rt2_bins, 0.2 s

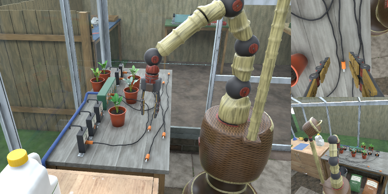R 482 198 75, 5 6 -100, -100 7 -4, 52. Base. Camera 343 1242 691, 13 -88 -45, -99 -15 0

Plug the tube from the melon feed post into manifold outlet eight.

0 122 142 120 127 133 131 155 128 128 128
